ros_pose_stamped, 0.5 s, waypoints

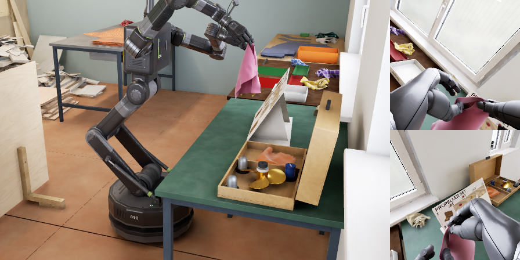R 553 1 1180, 55 39 -74, 58 -82 0, 0, tips 15 43 125, 24 52 126, 6 52 126, -10 43 56, -22 42 51. L 541 56 1152, 72 -60 -35, -64 -77 0, 20, tips 15 -30 124, 23 -64 125, 6 -66 125, -10 -40 66, -22 -39 59. Base. Camera 904 -2218 1556, -26 90 -36, 96 28 2
right_pose: {position: {x: 0.5528, y: 0.0006, z: 1.1801}, orientation: {x: -0.889, y: -0.282, z: -0.343, w: 0.110}}
right_gripper: {position: 0.0000}
right_thumb: {thumb_x: 0.0149, thumb_y: 0.0431, thumb_z: 0.1255}
right_index: {index_x: 0.0245, index_y: 0.0523, index_z: 0.1260}
right_middle: {middle_x: 0.0064, middle_y: 0.0520, middle_z: 0.1261}
right_ring: {ring_x: -0.0100, ring_y: 0.0431, ring_z: 0.0559}
right_little: {little_x: -0.0219, little_y: 0.0420, little_z: 0.0509}
left_pose: {position: {x: 0.5413, y: 0.0563, z: 1.1518}, orientation: {x: 0.774, y: -0.278, z: 0.535, w: 0.195}}
left_gripper: {position: 0.0199}
left_thumb: {thumb_x: 0.0152, thumb_y: -0.0301, thumb_z: 0.1236}
left_index: {index_x: 0.0235, index_y: -0.0644, index_z: 0.1252}
left_middle: {middle_x: 0.0063, middle_y: -0.0656, middle_z: 0.1250}
left_ring: {ring_x: -0.0098, ring_y: -0.0401, ring_z: 0.0663}
left_little: {little_x: -0.0216, little_y: -0.0389, little_z: 0.0594}
base: {forward: 0.0000, left: 0.0000, turn_left: 0.000}

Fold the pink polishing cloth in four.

right_pose: {position: {x: 0.5526, y: 0.0008, z: 1.1802}, orientation: {x: -0.889, y: -0.282, z: -0.343, w: 0.110}}
right_gripper: {position: 0.0004}
right_thumb: {thumb_x: 0.0162, thumb_y: 0.0624, thumb_z: 0.1183}
right_index: {index_x: 0.0215, index_y: 0.0424, index_z: 0.1220}
right_middle: {middle_x: 0.0059, middle_y: 0.0433, middle_z: 0.1210}
right_ring: {ring_x: -0.0102, ring_y: 0.0433, ring_z: 0.0557}
right_little: {little_x: -0.0214, little_y: 0.0413, little_z: 0.0512}
left_pose: {position: {x: 0.5381, y: 0.0533, z: 1.1548}, orientation: {x: 0.788, y: -0.282, z: 0.514, w: 0.189}}
left_gripper: {position: 0.0086}
left_thumb: {thumb_x: 0.0153, thumb_y: -0.0341, thumb_z: 0.1240}
left_index: {index_x: 0.0236, index_y: -0.0588, index_z: 0.1254}
left_middle: {middle_x: 0.0063, middle_y: -0.0594, middle_z: 0.1250}
left_ring: {ring_x: -0.0108, ring_y: -0.0401, ring_z: 0.0662}
left_little: {little_x: -0.0213, little_y: -0.0383, little_z: 0.0595}
base: {forward: -0.0001, left: 0.0000, turn_left: 0.000}
